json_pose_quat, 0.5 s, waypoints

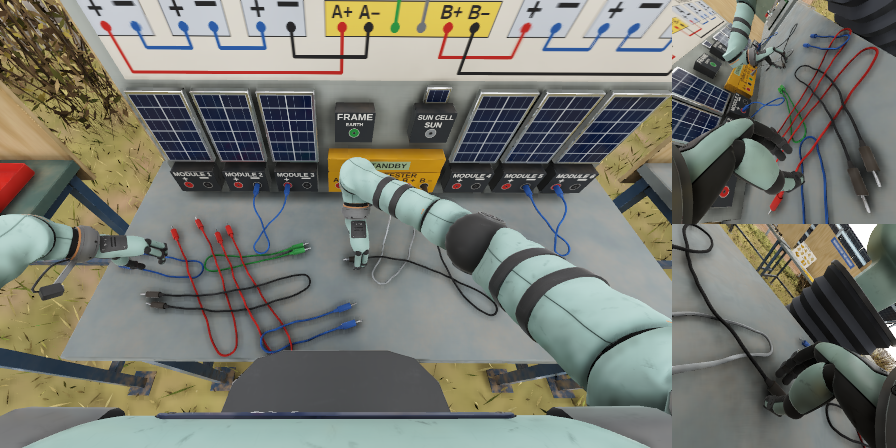R 401 -55 18, -4 3 -100, -100 -3 4, 26, tips 13 20 105, 18 59 105, 4 59 105. L 350 406 90, 12 6 -99, -43 91 0, 26, tips 13 -20 105, 18 -58 105, 4 -59 105. Base. Head 0 54. Camera 73 3 631, 57 0 -82, 0 -100 0
{"right": {"position": [0.401, -0.055, 0.018], "rotation": [0.003, 0.718, -0.695, -0.025], "gripper": 0.026, "thumb": [0.013, 0.020, 0.105], "index": [0.018, 0.059, 0.105], "middle": [0.004, 0.059, 0.105]}, "left": {"position": [0.350, 0.406, 0.090], "rotation": [0.064, -0.217, 0.974, 0.016], "gripper": 0.026, "thumb": [0.013, -0.020, 0.105], "index": [0.018, -0.058, 0.105], "middle": [0.004, -0.059, 0.105]}, "base": [0.000, 0.000, 0.000], "head": [-0.001, 0.944]}

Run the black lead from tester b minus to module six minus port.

{"right": {"position": [0.402, -0.055, 0.012], "rotation": [0.002, 0.718, -0.696, -0.024], "thumb": [0.013, 0.020, 0.104], "middle": [0.005, 0.059, 0.105]}, "left": {"position": [0.350, 0.405, 0.091], "gripper": 0.025, "thumb": [0.014, -0.021, 0.105], "index": [0.018, -0.059, 0.105], "middle": [0.003, -0.059, 0.105]}, "base": [0.000, 0.001, 0.000]}
